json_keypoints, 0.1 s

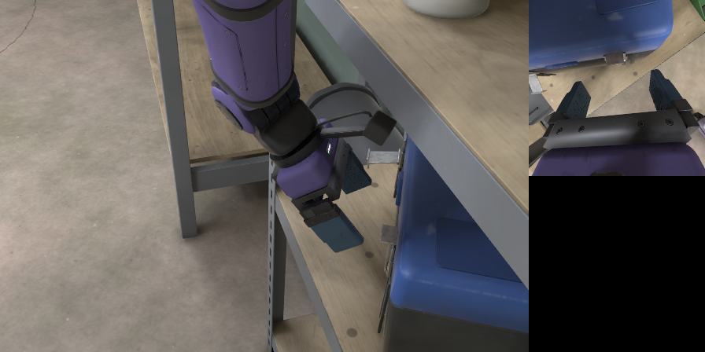R 922 70 704, 54 -29 -79, -47 -88 0, 94. Camera 696 -379 1170, 20 74 -64, 97 -25 0
{"arm": {"points": [856.8, 105.3, 799.1, 948.5, 120.8, 704.2, 895.0, 20.1, 704.6]}}

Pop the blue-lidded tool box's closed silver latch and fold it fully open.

{"arm": {"points": [859.4, 104.9, 799.8, 953.7, 117.3, 707.1, 897.7, 18.0, 706.9]}}
